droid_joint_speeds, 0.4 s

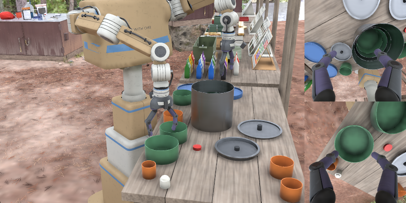R joints 94 4 -128 58 -58 22 69, 485 -180 119, 0 0 -100, 17 98 0, 86, tips 0 -51 146, 0 51 147. L joints 120 35 -122 106 -69 19 -92, 390 281 253, 0 0 -100, 34 -94 0, 99, tips 0 58 146, 0 -57 147. Torso joints 588. Base. Camera 1480 -935 722, -76 54 -36, 59 81 -3

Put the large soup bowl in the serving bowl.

[-0.06, -0.01, -0.02, -0.05, 0.04, -0.02, -0.02, 0.32, 0.000, 0.000, 0.000, 0.000, 0.000, 0.000, 0.00, 0.00, 0.00, 0.00, 0.00, 0.00, 0.00, 0.21, 0.000, 0.000, 0.000, 0.000, 0.000, 0.000, 0.000, 0.000, 0.000, 0.000]
